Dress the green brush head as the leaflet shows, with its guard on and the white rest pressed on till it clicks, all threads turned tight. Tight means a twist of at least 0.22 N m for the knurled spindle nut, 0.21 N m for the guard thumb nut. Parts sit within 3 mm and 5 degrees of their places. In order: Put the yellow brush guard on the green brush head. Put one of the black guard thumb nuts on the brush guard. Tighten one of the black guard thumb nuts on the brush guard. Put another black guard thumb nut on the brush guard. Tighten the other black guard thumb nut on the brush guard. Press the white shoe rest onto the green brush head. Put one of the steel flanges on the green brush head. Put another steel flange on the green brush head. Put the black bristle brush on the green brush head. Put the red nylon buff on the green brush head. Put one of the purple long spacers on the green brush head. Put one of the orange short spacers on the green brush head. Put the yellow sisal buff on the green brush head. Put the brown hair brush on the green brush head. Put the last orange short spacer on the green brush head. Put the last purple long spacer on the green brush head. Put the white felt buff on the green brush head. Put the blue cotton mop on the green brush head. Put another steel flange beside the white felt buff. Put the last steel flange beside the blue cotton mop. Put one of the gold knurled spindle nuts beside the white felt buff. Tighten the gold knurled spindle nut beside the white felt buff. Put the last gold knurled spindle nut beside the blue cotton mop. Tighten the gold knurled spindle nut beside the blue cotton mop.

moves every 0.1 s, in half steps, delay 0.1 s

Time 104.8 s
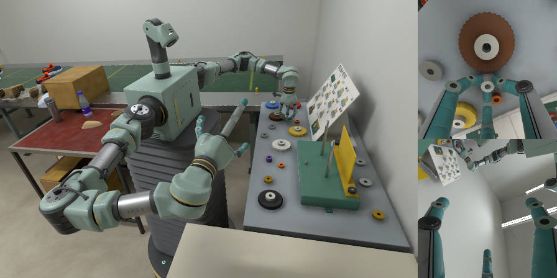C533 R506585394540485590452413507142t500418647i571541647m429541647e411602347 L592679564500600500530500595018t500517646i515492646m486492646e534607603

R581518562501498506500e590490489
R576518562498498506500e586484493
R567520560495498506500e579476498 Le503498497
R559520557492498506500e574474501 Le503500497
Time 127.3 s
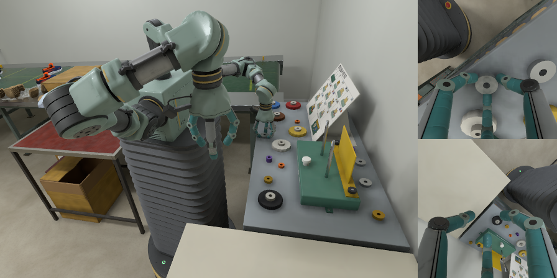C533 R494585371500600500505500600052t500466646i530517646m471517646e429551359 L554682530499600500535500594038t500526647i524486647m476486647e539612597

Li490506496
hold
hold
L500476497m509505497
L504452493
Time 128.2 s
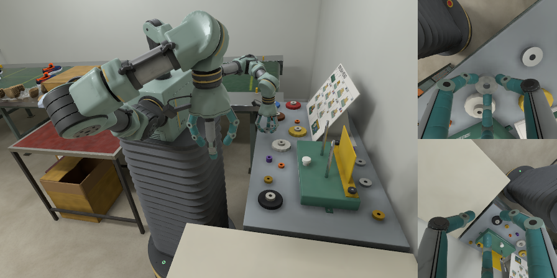C533 R494585371500600500505500600052t500466646i530517646m471517646e429551359 L558671525500600500534500594035t500525646i523487646m478487646e541609594

L554410425500494500500
L555412424500494500500
L556412422500494500500
L556414422
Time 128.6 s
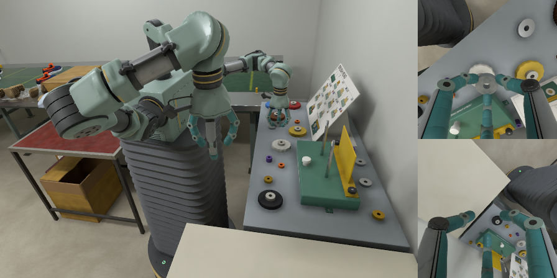C533 R494585371500600500505500600052t500466646i530517646m471517646e429551359 L568655512500600500531500595035t500525646i523487646m478487646e551602582

L556414422498496499500
L555416424498494499500
L555414424i491507496
L557414425501494498500
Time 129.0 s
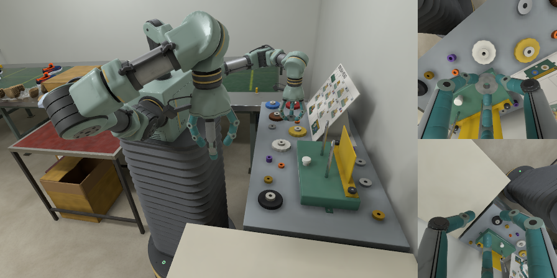C533 R494585371500600500505500600052t500466646i530517646m471517646e429551359 L578640498499600500528500596035t500525646i523487646m478487646e557593566

L558414423
L558418423501494498500
L560428418
L562442416498494499500
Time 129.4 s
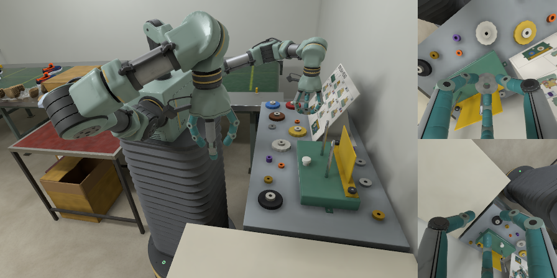C533 R494585371500600500505500600052t500466646i530517646m471517646e429551359 L589626484499600501525499597035t500525646i523487646m478487646e560582549

L559466419
L553490430
L540506448
L527512468
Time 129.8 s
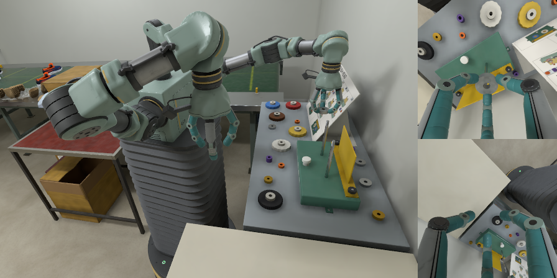C533 R494585371500600500505500600052t500466646i530517646m471517646e429551359 L600621469499600500523500597035t500525646i523487646m478487646e559576527

L516508484
L508506494
hold
hold
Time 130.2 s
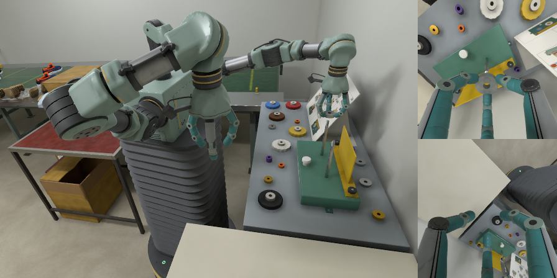C533 R494585371500600500505500600052t500466646i530517646m471517646e429551359 L603623466499600500523500597035t500525646i523487646m478487646e558577519

hold
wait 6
L498496506
hold
hold
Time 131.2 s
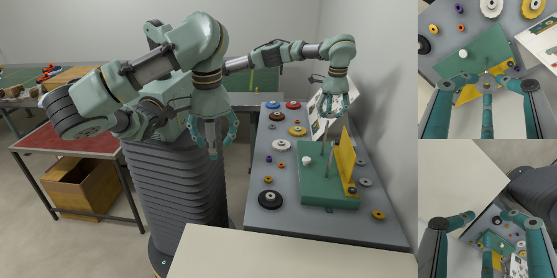C533 R494585371500600500505500600052t500466646i530517646m471517646e429551359 L603623465500600500523500597035t500525646i523487646m478487646e558577519

L496498505
hold
hold
hold
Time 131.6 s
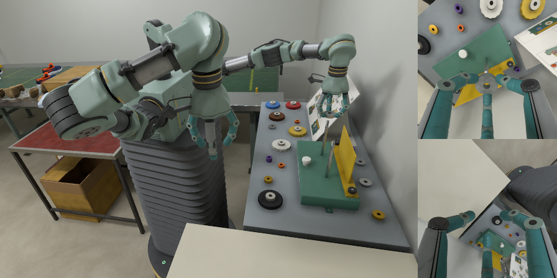C533 R494585371500600500505500600052t500466646i530517646m471517646e429551359 L603623466500600500523500597035t500525646i523487646m478487646e558577519

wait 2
L495500503500498500500
L493504502
L495516503
L497528503
L497534503
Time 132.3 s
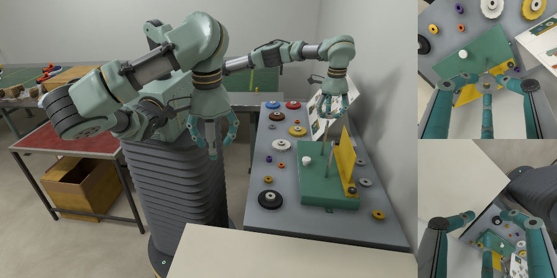C533 R494585371500600500505500600052t500466646i530517646m471517646e429551359 L603624466500600500522500598035t500525646i523487646m478487646e558578520

L497536503
L497542503494500501500
L498554506487500503500
L498562509472500506500
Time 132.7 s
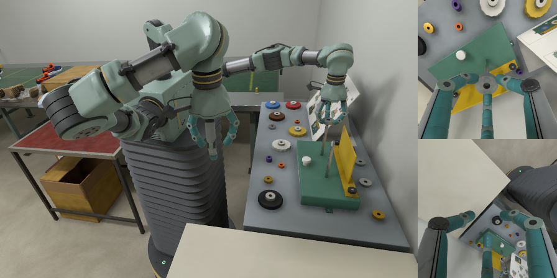C533 R494585371500600500505500600052t500466646i530517646m471517646e429551359 L603631466500600500522500598035t500525646i523487646m478487646e560582521

L500564510460500508500
L500562510450500510500t500493498m509504496
L498558509446500512500
L498558509444500514500
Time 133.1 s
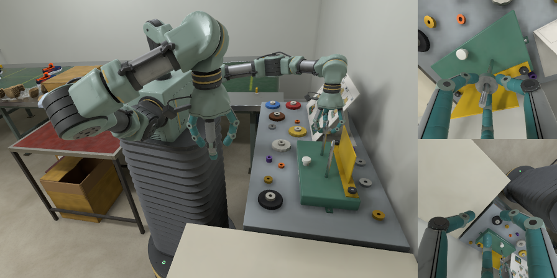C533 R494585371500600500505500600052t500466646i530517646m471517646e429551359 L603642466496598479521521595035t500525646i523487646m478488646e563595534

L498564506447500514500
L498576506454500511500
L499582504465500508500t500495498i493506497m507502498
L496576505479500503500t500499499i497501499m502500499
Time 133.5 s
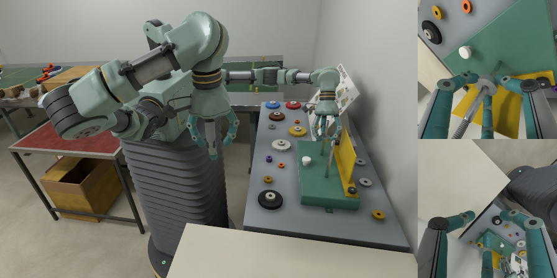C533 R494585371500600500505500600052t500466646i530517646m471517646e429551359 L603653466489586450519551584034t500524646i523488646m478488645e561613546

L497564503t500503500i500497500m499499500
L497540503t500505501i501497500m498499500
Lt500505501i502497500m498499500
hold
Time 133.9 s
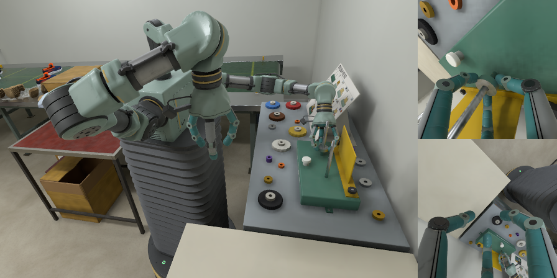C533 R494585371500600500505500600052t500466646i530517646m471517646e429551359 L603665466487581443518559579037t500526646i524486646m477487646e559623549

Li501499500
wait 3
L497496500
hold
L498496499
hold
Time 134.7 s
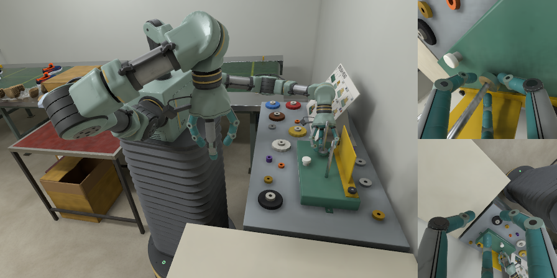C533 R494585371500600500505500600052t500466646i530517646m471517646e429551359 L603666466488581443518559579042t500529646i526485646m475486646e559623549

L497496500t500499499
hold
hold
hold
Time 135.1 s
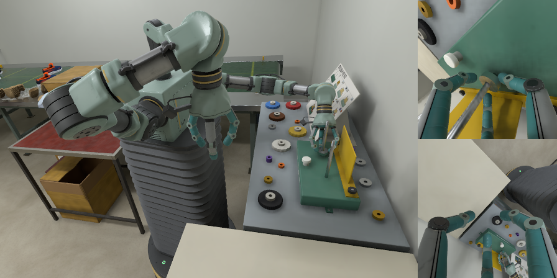C533 R494585371500600500505500600052t500466646i530517646m471517646e429551359 L603666466488581443518559579043t500530646i526485646m475486646e559623548

L501490514
L503480528t500503500i504498500m496497500
L506464546t500508500i507496500m493496500
L502456561503504500500m493496501
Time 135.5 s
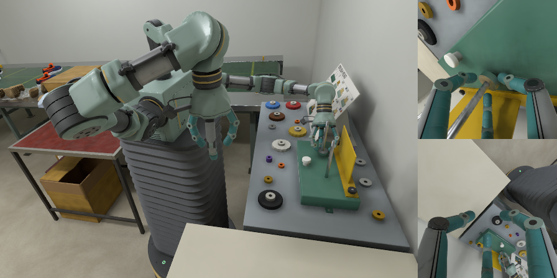C533 R494585371500600500505500600052t500466646i530517646m471517646e429551359 L603665467488581443518559579044t500530646i526484646m474486646e559622550

L485470584511512493500
L464490603519522487500t500501501
L449510616524528484500m499499500
L442516618527530483500
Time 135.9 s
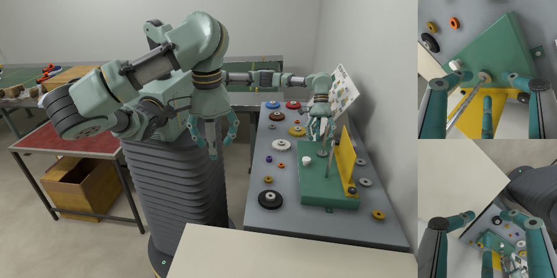C533 R494585371500600500505500600052t500466646i530517646m471517646e429551359 L601660481487584448525553581059t500538646i532481646m468482647e558618560

L439520618528530482500
L439520618528532482500
L439520618528532482500
L440522617527530483500
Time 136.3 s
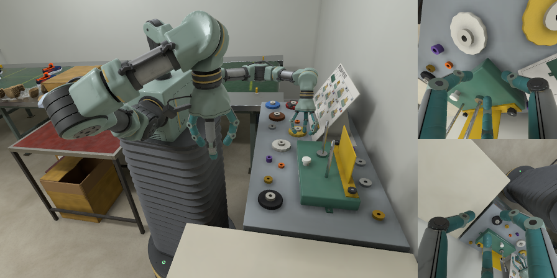C533 R494585371500600500505500600052t500466646i530517646m471517646e429551359 L591664502490593465545536582059t500538647i532481646m467481646e552614577

L440522617526528485500
L440524617524528486500
L440524617526528488500
L440526614525526489500
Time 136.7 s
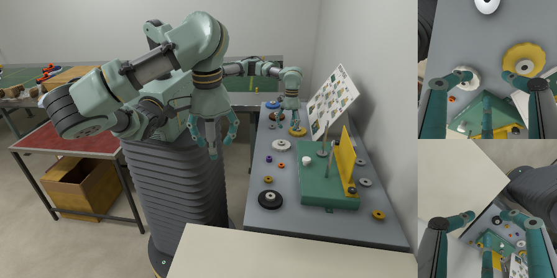C533 R494585371500600500505500600052t500466646i530517646m471517646e429551359 L581668523495598481562518576059t500538647i532481646m467481646e543610592

L445524605522524492500
L452522593518520494500
L464516569514514496500
L473512548510510498500
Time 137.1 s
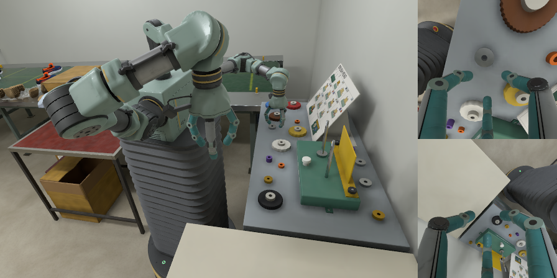C533 R494585371500600500505500600052t500466646i530517646m471517646e429551359 L571673543499600495574504568059t500538647i532481646m467481646e533608604

L484506528
L492502516503502500500
hold
hold
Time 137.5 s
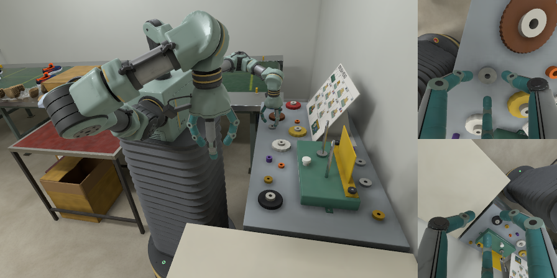C533 R494585371500600500505500600052t500466646i530517646m471517646e429551359 L568675549500600500576500564059t500538647i532481646m467481646e529607607

hold
L497496500
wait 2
L497512500
L497526500501502498500
L497534500
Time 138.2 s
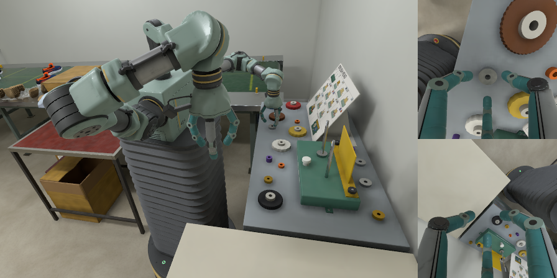C533 R494585371500600500505500600052t500466646i530517646m471517646e429551359 L568675550500600500576500564059t500538647i532481646m467481646e528607607

L498532499t500495500i497502501m503502500
L498524499t500487500i491506501m510506500
L498516499i490506500m510506500
Lt500494500i495503500m505503500
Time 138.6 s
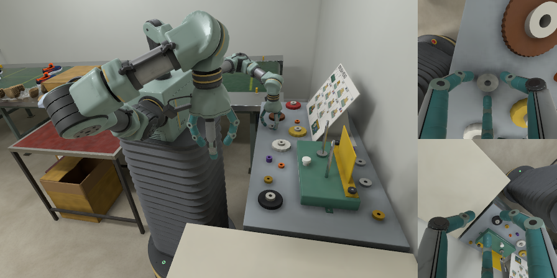C533 R494585371500600500505500600052t500466646i530517646m471517646e429551359 L568681550500600501577499564051t500532647i530483647m471483647e529609607

Lt500501500i495503500m504502500
L499498502t500496498i495503498m504502498
Lt500492497i491505496m508505497
Lt500490497i490506496m510505496
hold
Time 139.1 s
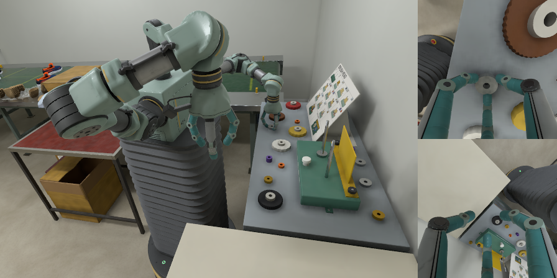C533 R494585371500600500505500600052t500466646i530517646m471517646e429551359 L568682550500600501577499564036t500525646i523487646m477487646e529609607

Lt500494498i492505497m508504497
L497494500t500495498i493504497m507504497
L497476495
L499452486
L503432461
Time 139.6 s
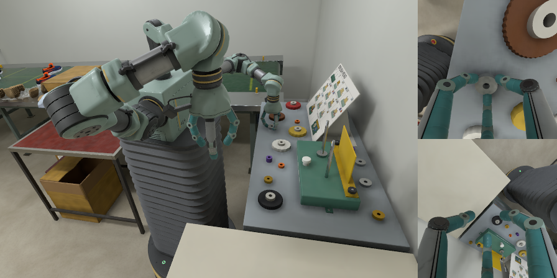C533 R494585371500600500505500600052t500466646i530517646m471517646e429551359 L568682550500600501577499564035t500525646i523487646m477487646e529609607

L505424434
L507420413t500493498i491505497m508504497
L509420401i490505496m509505496
L510422397t500492497i489506496m511505496
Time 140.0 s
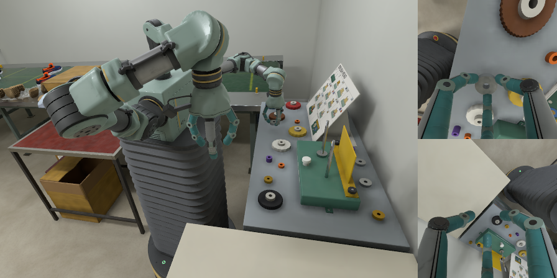C533 R494585371500600500505500600052t500466646i530517646m471517646e429551359 L569669540500600500577499564035t500524646i523487646m477487646e535607601

L508422395
L508422395500502500500t500492497
L508422395
L508424395
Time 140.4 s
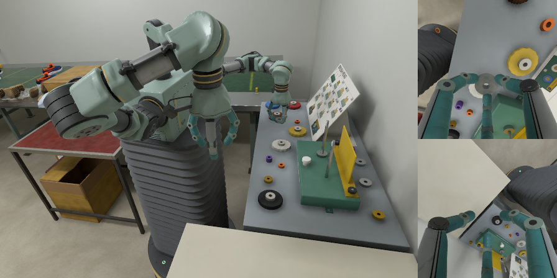C533 R494585371500600500505500600052t500466646i530517646m471517646e429551359 L571656521500600501577499564035t500524646i523486646m478487646e547604587

L508424395
L508424395
L508422395
L509422398
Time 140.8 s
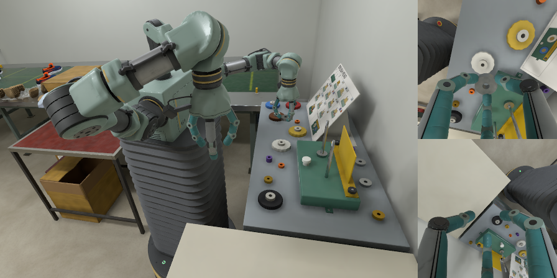C533 R494585371500600500505500600052t500466646i530517646m471517646e429551359 L573643503500600501578499563035t500524646i523486646m478487646e556597569

L509422398
L509422398
L507424397498502499500
L509426401
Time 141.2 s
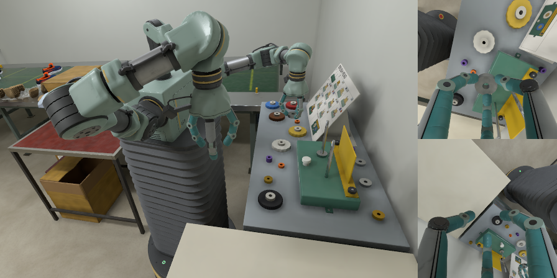C533 R494585371500600500505500600052t500466646i530517646m471517646e429551359 L576630484500600501577499563035t500524646i523486646m478487646e561587551

L507432410
L506442427
L503456446
L501472470
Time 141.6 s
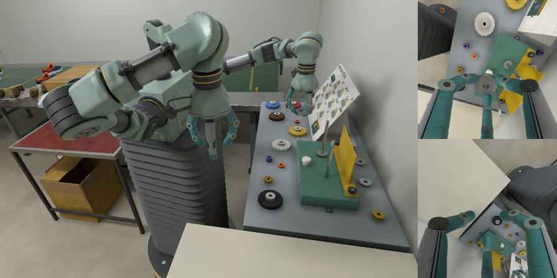C533 R494585371500600500505500600052t500466646i530517646m471517646e429551359 L577618467500600501578499562035t500524646i523486646m478487646e560578533

hold
hold
hold
hold
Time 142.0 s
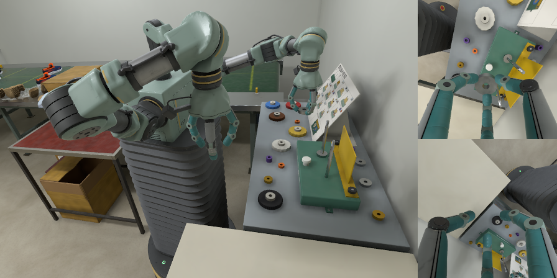C533 R494585371500600500505500600052t500466646i530517646m471517646e429551359 L578615463500600500578499562035t500524646i523486646m478487646e559575528

Li488505495m511505496
hold
L497498503
L499500504
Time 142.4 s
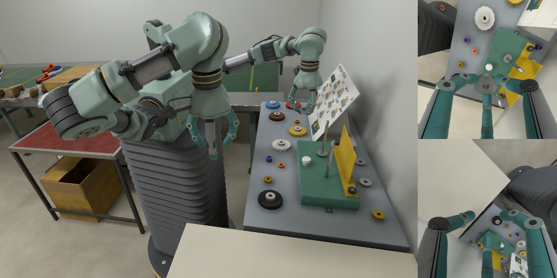C533 R494585371500600500505500600052t500466646i530517646m471517646e429551359 L578615463501600500578499562035t500524646i522486646m478486646e559575528

hold
L499498504
hold
hold
B503501500
